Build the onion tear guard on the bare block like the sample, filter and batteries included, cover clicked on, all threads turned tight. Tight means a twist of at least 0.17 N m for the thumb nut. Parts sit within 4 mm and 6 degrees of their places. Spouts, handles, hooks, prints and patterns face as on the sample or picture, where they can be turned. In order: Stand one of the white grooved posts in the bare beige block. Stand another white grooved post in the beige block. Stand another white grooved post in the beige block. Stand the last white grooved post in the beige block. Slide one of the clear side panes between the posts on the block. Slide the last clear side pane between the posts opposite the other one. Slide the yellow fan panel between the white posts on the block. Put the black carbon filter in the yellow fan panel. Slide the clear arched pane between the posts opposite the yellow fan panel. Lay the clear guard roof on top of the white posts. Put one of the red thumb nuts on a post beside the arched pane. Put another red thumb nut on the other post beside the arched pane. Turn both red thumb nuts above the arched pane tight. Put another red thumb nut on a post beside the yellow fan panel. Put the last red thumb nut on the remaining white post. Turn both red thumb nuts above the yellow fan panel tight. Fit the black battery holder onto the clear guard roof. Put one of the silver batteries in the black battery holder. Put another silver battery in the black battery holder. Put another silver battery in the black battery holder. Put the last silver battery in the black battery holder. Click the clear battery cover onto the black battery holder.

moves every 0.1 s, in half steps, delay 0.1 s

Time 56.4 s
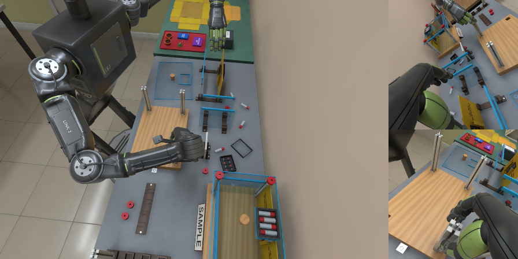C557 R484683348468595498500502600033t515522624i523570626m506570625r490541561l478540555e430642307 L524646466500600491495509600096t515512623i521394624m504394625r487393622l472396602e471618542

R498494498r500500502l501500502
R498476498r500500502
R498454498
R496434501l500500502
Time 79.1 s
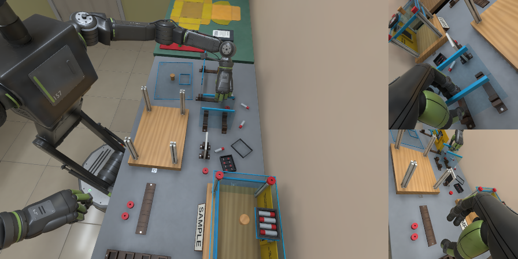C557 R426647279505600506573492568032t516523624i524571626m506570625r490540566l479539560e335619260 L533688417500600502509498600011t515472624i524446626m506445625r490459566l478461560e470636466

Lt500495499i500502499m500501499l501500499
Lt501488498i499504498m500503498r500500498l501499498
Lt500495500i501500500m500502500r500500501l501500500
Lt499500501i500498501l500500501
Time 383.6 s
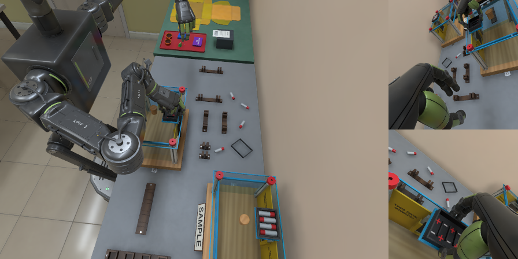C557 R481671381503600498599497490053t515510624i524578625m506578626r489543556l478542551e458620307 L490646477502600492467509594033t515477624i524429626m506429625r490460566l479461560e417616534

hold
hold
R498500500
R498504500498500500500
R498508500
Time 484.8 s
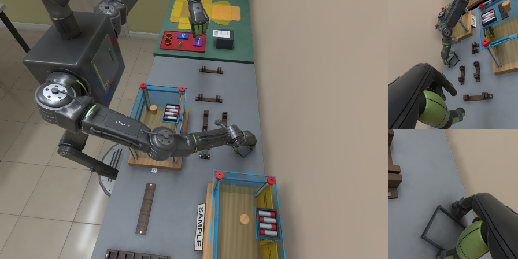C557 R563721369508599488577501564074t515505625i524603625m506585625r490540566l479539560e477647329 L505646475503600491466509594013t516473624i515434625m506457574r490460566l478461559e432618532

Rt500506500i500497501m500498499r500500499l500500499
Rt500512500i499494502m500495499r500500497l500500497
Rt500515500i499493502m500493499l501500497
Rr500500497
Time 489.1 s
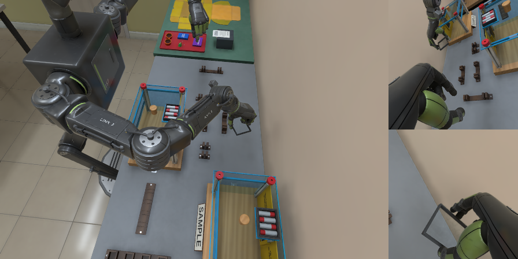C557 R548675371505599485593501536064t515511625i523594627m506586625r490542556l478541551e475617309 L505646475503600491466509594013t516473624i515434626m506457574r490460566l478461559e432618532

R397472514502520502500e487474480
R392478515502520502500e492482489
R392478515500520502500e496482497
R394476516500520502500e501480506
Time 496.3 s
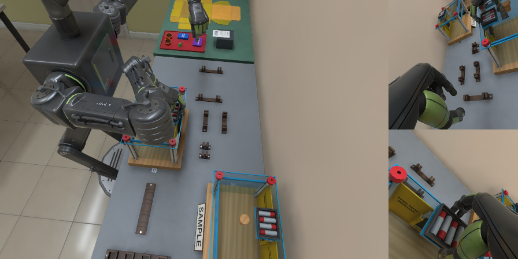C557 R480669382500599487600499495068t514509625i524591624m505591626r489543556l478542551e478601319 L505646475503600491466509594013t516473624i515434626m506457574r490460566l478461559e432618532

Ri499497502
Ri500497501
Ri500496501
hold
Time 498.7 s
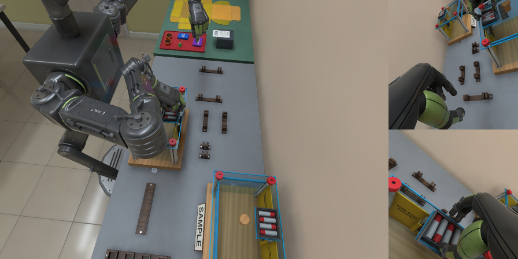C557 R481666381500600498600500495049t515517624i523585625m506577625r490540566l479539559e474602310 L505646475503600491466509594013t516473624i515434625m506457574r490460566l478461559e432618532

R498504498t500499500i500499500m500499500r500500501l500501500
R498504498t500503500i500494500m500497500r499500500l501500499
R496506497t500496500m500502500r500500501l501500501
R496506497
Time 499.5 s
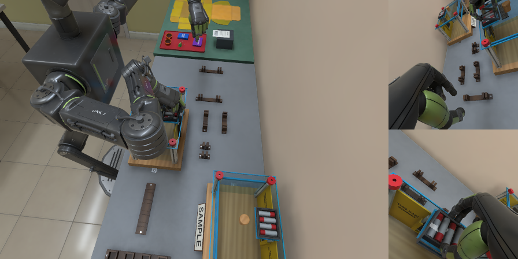C557 R481668381500600498600500495046t514516624i523577626m506576625r491540566l479539560e475604310 L505646475503600491466509594013t516473624i515434626m506457574r490460566l478461559e432618532

R498518498t501502501m500501501
R499522496
R500500498t502504500
R499500496i501500500m501502502
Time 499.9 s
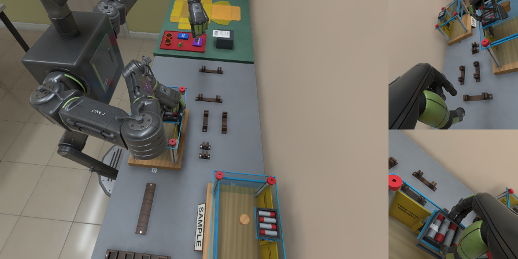C557 R481668382500600498600500495047t514514625i523576625m506576624r491540566l479539560e475604311 L505646475503600491466509594013t516473624i515434625m506457574r490460566l478461559e433618532

Rt502504500m500501501
R496502497t502505500
hold
Rt502506500i499500500m500499500
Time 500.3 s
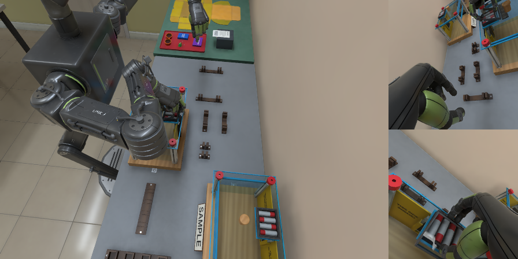C557 R481668381500600498600500495047t515515625i524576626m506577626r491540566l479539560e475604310 L505646475503600491466509594013t516473624i515434625m506457574r490460566l478461559e433618532

Rt502506499m500499500
hold
R498506498m500499500
R498508498t501506500
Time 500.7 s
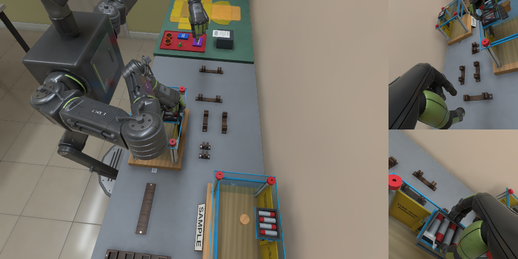C557 R481668381500600498600500495046t515516624i523576625m506577625r491540566l479539560e475604311 L505646475503600491466509594013t516473624i515434626m506457574r490460566l478461559e433618532

R498512498t501507500m500499500
R499516496
R499520496t502508499
R499524496m500498501
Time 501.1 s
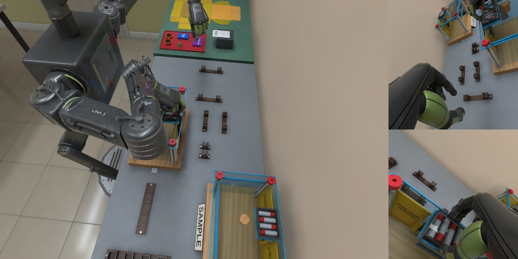C557 R481668382501600498600499495046t515515624i523576626m506577625r491540566l479539560e475604311 L505646475503600491466509594013t516473624i515434625m506457574r490460566l478461559e433618532

R499526496i501500500
R499530496t502509500
Rt503510500
R502500498
R501500496t503511500
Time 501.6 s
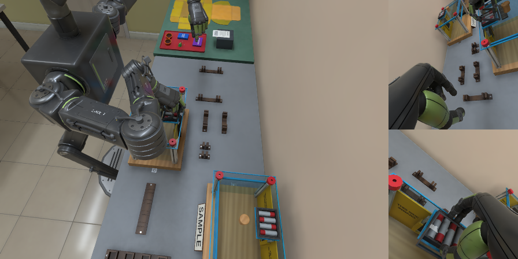C557 R481668382500600498600500495046t514516624i524577626m506577625r491540566l479539560e475604311 L504646475503600491466509594013t516473624i515434625m506457574r490460566l478461559e432618532

Ri499499500
Rm500501500
hold
hold
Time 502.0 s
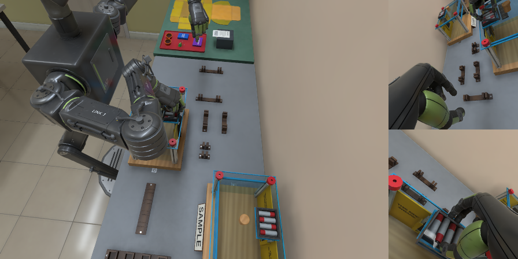C557 R481667382499600498600500495042t516519625i523576626m506576626r491540566l479539560e475604310 L505646475503600491466509594013t516473624i515434625m506457574r490460566l478461559e433618532

hold
Rt501506500
hold
Rt501506499
hold
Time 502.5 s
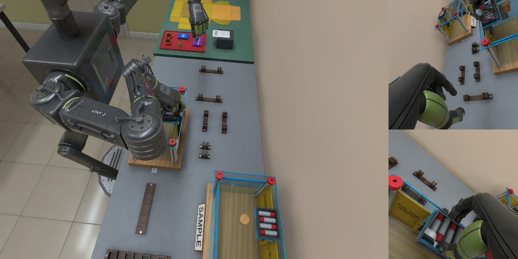C557 R481667382500600498600500495043t516519625i523576626m506576626r491540566l479539560e475604310 L505646475503600491466509594013t516473624i515434625m506457574r490460566l478461559e433618532

Rt501505499
hold
hold
hold
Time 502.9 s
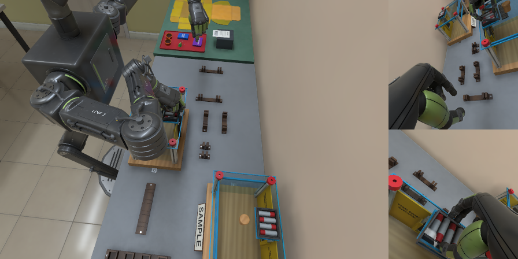C557 R481667382500600498600500495043t516518624i523576626m506576626r491540566l479539560e475604310 L505646475503600491466509594013t516473624i515434626m506457574r490460566l478461559e433618532

Rt500505500
hold
hold
Rt500504499
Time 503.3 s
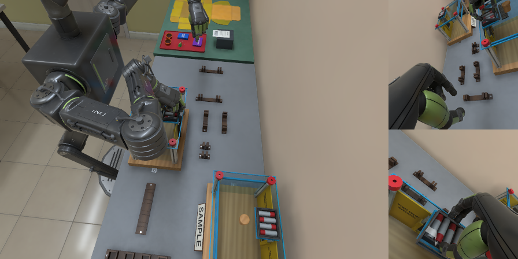C557 R481667382500600498600500495043t515518625i523576626m506576626r491540566l479539560e475604310 L505646475503600491466509594013t516473624i515434625m506457574r490460566l478461559e433618532

hold
hold
hold
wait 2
Rm500500499
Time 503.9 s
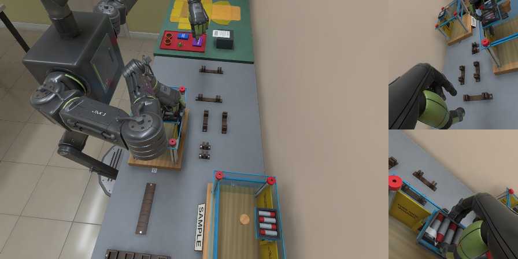C557 R481667382500600498600500495044t515518624i523576626m506576626r491540566l479539560e475604310 L505646475503600491466509594013t516473624i515434625m506457574r490460566l478461559e433618532

hold
Rt499504500
hold
hold
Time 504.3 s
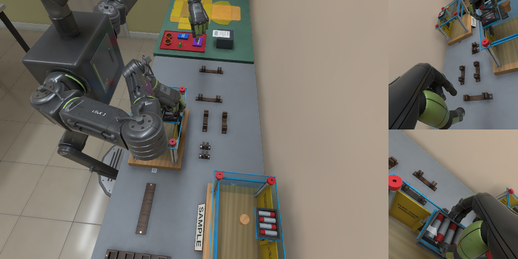C557 R481667382500600498600500495044t515517624i523576626m506576625r491540566l479539560e475604310 L505646475503600491466509594013t516473624i515434626m506457574r490460566l478461559e433618532

hold
hold
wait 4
Rt500505501
hold
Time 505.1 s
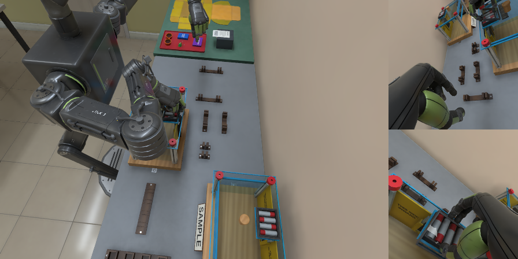C557 R481667382500600498600500495044t515517624i523576626m506576625r491540566l479539560e475604310 L505646475503600491466509594013t516473624i515434625m506457574r490460566l478461559e433618532

hold
hold
Rt500504499
hold
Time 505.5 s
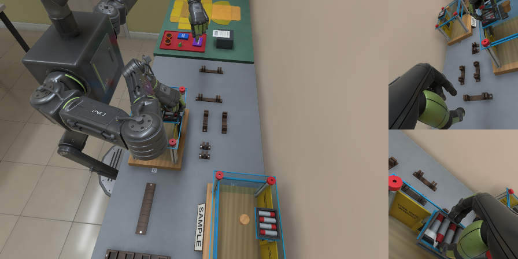C557 R481667382500600498600500495043t515518625i523576626m506576625r491540566l479539560e475604310 L505646475503600491466509594013t516473624i515434625m506457574r490460566l478461559e433618532

R501504494
R505502495
R509500495
R509500493t500505499
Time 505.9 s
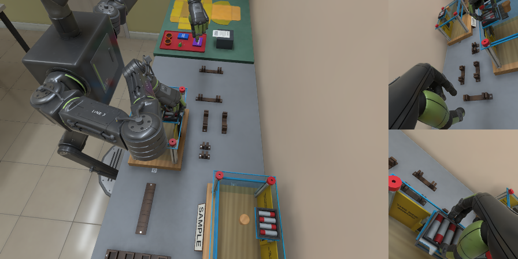C557 R481667382500600498600500495045t515516625i523576626m506576625r491540566l479539560e475604310 L505646475503600491466509594013t516473624i515434625m506457574r490460566l478461559e433618532

R509500493t500507499
R509502495
hold
Rt500508499
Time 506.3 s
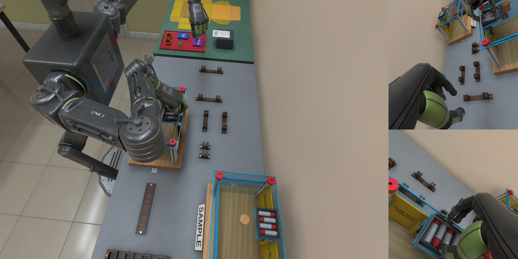C557 R483667381499600498600500495046t515515624i523576626m506576625r491540566l479539560e474604309 L505646475503600491466509594013t516473624i515434625m506457574r490460566l478461559e433618532

hold
hold
hold
Rt499507500
hold
hold
hold
hold
hold
hold
Rt500505500
hold
hold
Rt500505499
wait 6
Rt500504500
hold
hold
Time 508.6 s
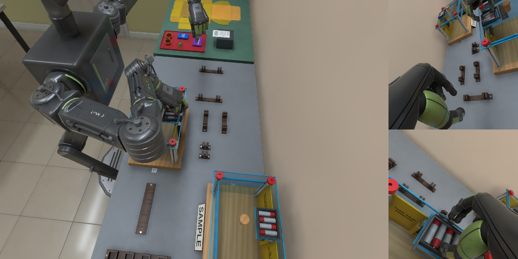C557 R483667381499600498600500495043t515518624i523576626m506576625r491540566l479539560e474604309 L505646475503600491466509594013t516473624i515434625m506457574r490460566l478461559e433618532

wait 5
R501502496500502500500t501500500i500503500m500504501
R501500496500504500500t501487500i500515500m500515500
R498498498500506498500t501479500i500519500m500518500
R496496499t500479499
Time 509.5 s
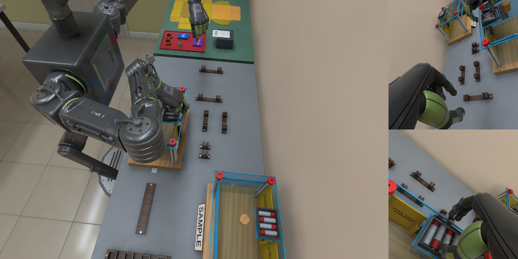C557 R484667381499600498600501493060t516511625i523586626m506586625r491540566l479539560e474604309 L505646475503600491466509594013t516473624i515434625m506457574r490460566l478461559e433618532

R496494501500504498500t499490499
R498492502500504498500t499499500
R497494504
R497496508500502500500
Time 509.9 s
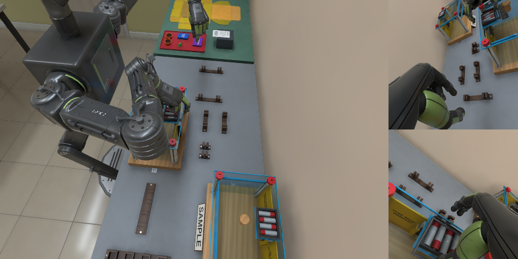C557 R484666382500600498600500491083t515497624i523595626m506595625r491540566l479539560e475604310 L505646475503600491466509594013t516473624i515434625m506457574r490460566l478461559e432618532

R498498512
R498498512
R496498512
R496498512
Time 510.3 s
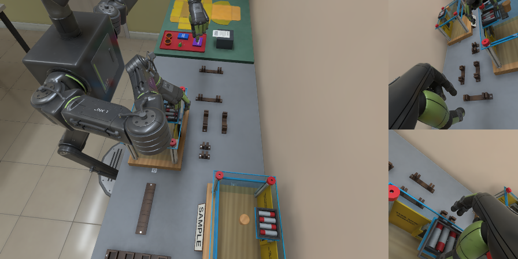C557 R484666384500600498599500490082t515498624i523595626m506595625r491540566l479539560e476603313 L505646475503600491466509594013t516473624i515434625m506457574r490460566l478461559e432618532

R496500510
R496500510
R493500509
R489500508
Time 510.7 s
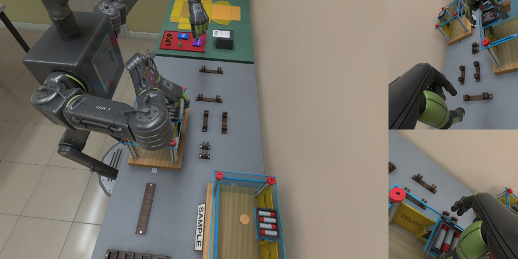C557 R483666387500600498599500490082t515498624i523595626m506595625r491540566l479539560e478604317 L505646475503600491466509594013t516473624i515434625m506457574r490460566l478461559e432618532

R483502505
R481506503
R486510502
R492516499
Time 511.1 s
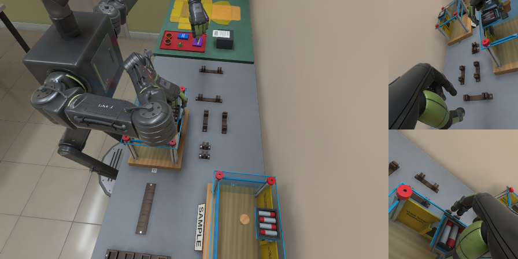C557 R481667388500600498599500490082t515498624i523595626m506595625r491540566l479539560e479604320 L505646475503600491466509594013t516473624i515434625m506457574r490460566l478461559e432618532

R496518497
R498516498
hold
R496502499
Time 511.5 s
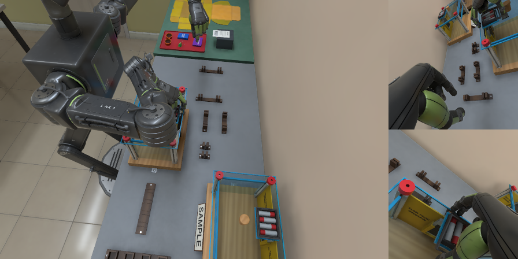C557 R480671388500600498599500490082t515498624i523595626m506595625r491540566l479539560e479607320 L505646475503600491466509594013t516473624i515434626m506457574r490460566l478461559e432618532

Re502494502
R498498498
hold
hold
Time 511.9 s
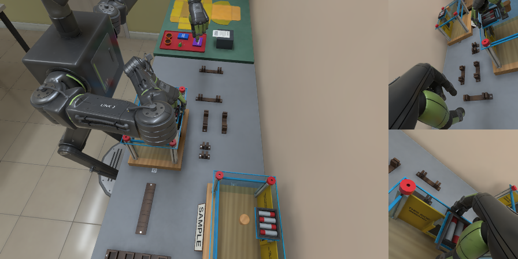C557 R480671388500600498599500490082t515498624i523595626m506595625r491540566l479539560e480606321 L505646475503600491466509594013t516473624i515434625m506457574r490460566l478461559e432618532

hold
R500498498
R502498498
R507498497
R507498497
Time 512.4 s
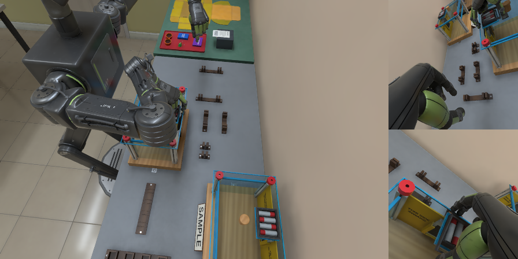C557 R481671388500600498599500490082t515498624i523595626m506595625r491540566l479539560e479606321 L505646475503600491466509594013t516473624i515434625m506457574r490460566l478461559e432618532

R507498497
R507498497
R507498497
R507500497
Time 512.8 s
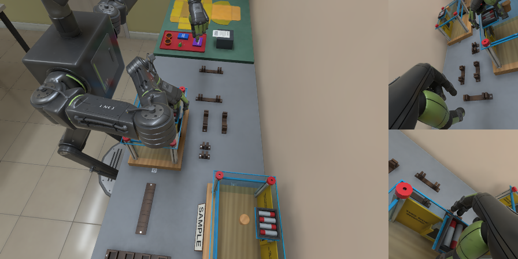C557 R483671388500600498600500490082t515498624i523595626m506595625r491540566l479539560e479606319 L505646475503600491466509594013t516473624i515434626m506457574r490460566l478461559e432618532

R507500497
R507498497
R505498497
R500498498
